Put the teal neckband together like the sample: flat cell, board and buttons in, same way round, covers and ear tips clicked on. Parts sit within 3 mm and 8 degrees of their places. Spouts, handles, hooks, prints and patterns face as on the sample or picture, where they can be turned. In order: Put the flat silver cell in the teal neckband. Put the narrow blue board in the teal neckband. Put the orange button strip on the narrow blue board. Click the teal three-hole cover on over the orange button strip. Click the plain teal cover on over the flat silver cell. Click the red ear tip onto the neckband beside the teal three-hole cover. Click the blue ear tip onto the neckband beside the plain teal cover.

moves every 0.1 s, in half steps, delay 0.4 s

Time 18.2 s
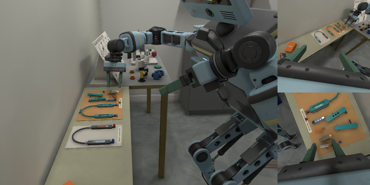C523 R465616531496592462400499509051e525561604 L524558396436559549566510574110e602585343

R500522500504500500500
R500526500
R500520500
R500510500
hold
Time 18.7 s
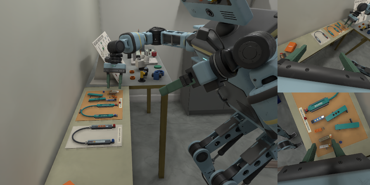C523 R465618531496593463400499509051e525561604 L524558396436559549566510574110e602585343

hold
R500500500500500500495
hold
R500500500500500500495
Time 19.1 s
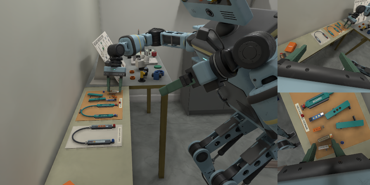C523 R465622531496593464400499509051e524562604 L524558396436559549566510574110e602585343

hold
R500500500500500500495
hold
hold
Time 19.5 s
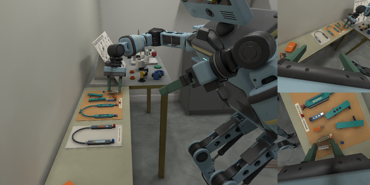C523 R466622531496593464400499509046e524562604 L524558396436559549566510574110e602585343

hold
R500484500e500488500
R500466496500498500500
R500452474494496500500
R498454450487496501500
R494470422480494503500
R494492403475492503500
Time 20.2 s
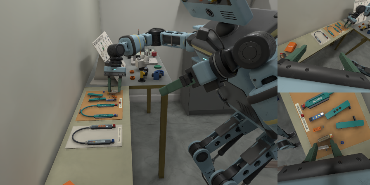C523 R466621531496593464400499509042e524561604 L524558396436559549566510575110e602584343

R492504396471492502500e464514460
R492504396471492502500
R492500396471490502500
R494502396472490500500
